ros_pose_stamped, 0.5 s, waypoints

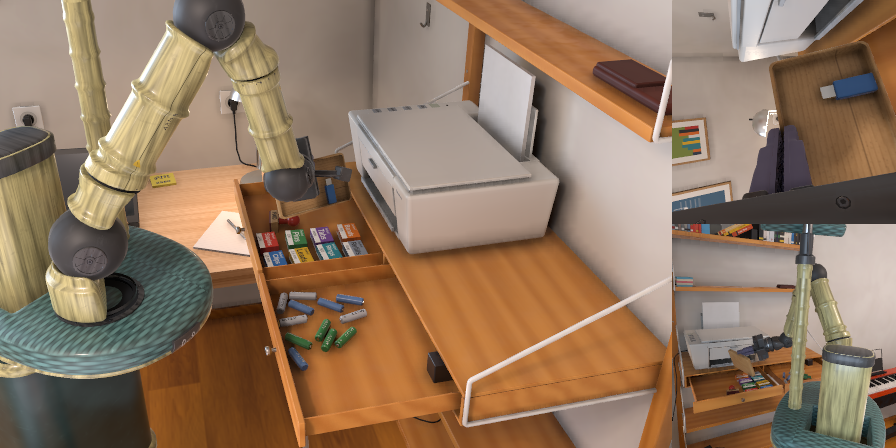R 152 471 1180, -39 87 -30, 33 -17 -93, 3. Camera 885 -620 1798, -45 74 -50, 85 52 0
pose: {position: {x: 0.1518, y: 0.4713, z: 1.1801}, orientation: {x: -0.764, y: -0.261, z: 0.056, w: 0.588}}
gripper: {position: 0.0031}

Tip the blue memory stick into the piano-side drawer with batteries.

pose: {position: {x: 0.2365, y: 0.3891, z: 1.1796}, orientation: {x: -0.774, y: -0.229, z: 0.026, w: 0.589}}
gripper: {position: 0.0000}
